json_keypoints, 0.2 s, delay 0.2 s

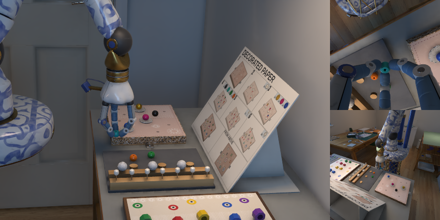R 399 12 854, 0 -1 -100, 84 54 0, 15, tips 0 -16 146, 14 8 146, -13 7 147. Base. Camera 254 -1365 1474, 18 91 -37, 98 -18 5
{"arm": {"points": [399.2, 12.4, 973.8, 384.4, 2.2, 853.8, 413.8, 21.2, 853.7], "thumb": [0.0, -15.6, 146.3], "index": [14.1, 7.9, 146.1], "middle": [-12.9, 7.3, 146.8]}, "base": [0.0, 0.0, 0.000]}

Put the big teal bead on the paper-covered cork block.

{"arm": {"points": [414.6, 108.1, 973.2, 405.9, 102.4, 853.2, 423.1, 113.7, 853.2], "thumb": [0.0, -9.9, 144.2], "index": [7.1, 3.9, 142.4], "middle": [-4.8, 2.9, 142.8]}, "base": [0.1, 0.0, 0.000]}
